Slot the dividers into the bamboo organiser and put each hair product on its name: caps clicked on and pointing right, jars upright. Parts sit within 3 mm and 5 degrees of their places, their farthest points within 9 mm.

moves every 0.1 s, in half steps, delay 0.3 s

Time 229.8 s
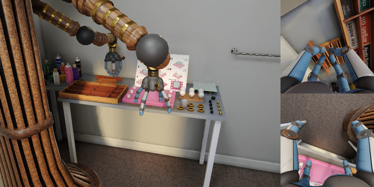C524 R519637528500600500416500554196t500390679i609500679m500609679r391500679e510537428 L447638673500600499520499402021t500520679i520500679m501480679r480500679e420547575

L494512529502476500500
L496514513502486498500
L496508503502492498500
hold
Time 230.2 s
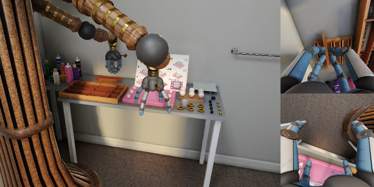C524 R519637528500600500416500554196t500390679i609500679m500609679r391500679e509537428 L446639685500600499542499409021t500520679i520500679m501480679r480500679e418543589

L498498498500500500500
hold
hold
hold
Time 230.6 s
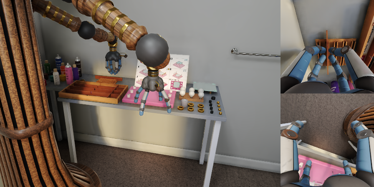C524 R519637528500600500416500554196t500390679i609500679m500609679r391500679e509537428 L446641688500600499551499414021t500520679i520500679m501480679r480500679e417543591

hold
L486508502
L476518504
L468524505
L471526507500502500500
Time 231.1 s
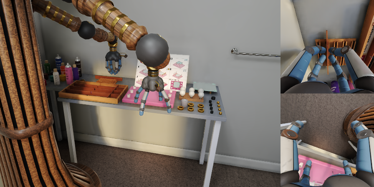C524 R519637528500600500416500554196t500390679i609500679m500609679r391500679e510537428 L446641688500600499551499414021t500520679i520500679m501480679r480500679e417543592

L479528505
L488526502
L494524499e492502511
L498520498
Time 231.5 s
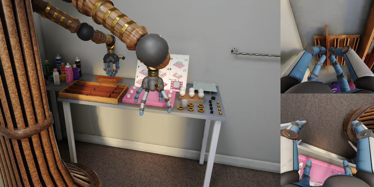C524 R519637528500600500416500554196t500390679i609500679m500609679r391500679e509537428 L441645689500600499551499414021t500520679i520500679m501480679r480500679e415546593

hold
L498502498
Lt500496500i497500500m499504500r503500500
Lt500494500i495500500m499506500r505500500
